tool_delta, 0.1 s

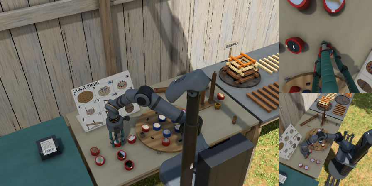R -198 1391 1279, 0 100 0, -97 0 26, 52. Base. Camera 1409, -3 62 79, 100 4 0

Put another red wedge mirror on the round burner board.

R500499483500500500494 B500500500
